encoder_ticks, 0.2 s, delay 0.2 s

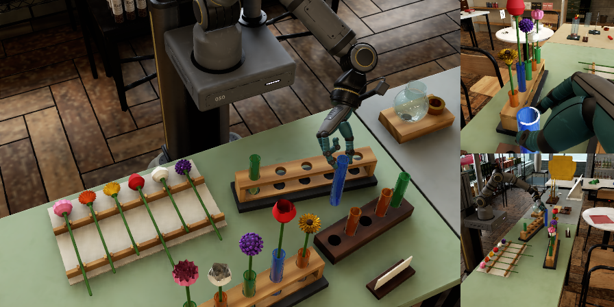R joints 0 29 28 97 101 -64 -8, 596 54 213, 70 0 -71, 1 -100 0, 10, tips 13 23 105, 13 55 106, 6 37 55. Torso joints 492. Base. Camera 1194 -455 1102, -60 26 -75, 40 92 0
2054,2380,2364,3152,3193,1316,1952,10,13,23,105,13,55,106,6,37,55,492,0,0,2048

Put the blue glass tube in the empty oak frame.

2007,2233,2428,3309,3286,1244,2012,0,14,31,103,14,46,104,6,37,55,492,0,0,2048
